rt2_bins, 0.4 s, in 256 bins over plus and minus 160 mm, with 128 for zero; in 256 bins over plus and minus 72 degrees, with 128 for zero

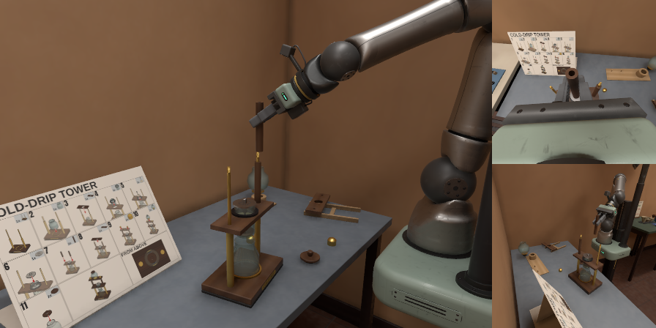R 404 271 427, 79 16 -59, 20 -98 0, 17. Base. Camera -89 929 550, 60 -75 -27, -78 -63 0

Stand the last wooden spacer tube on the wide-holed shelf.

0 128 131 129 128 128 128 239 128 128 128
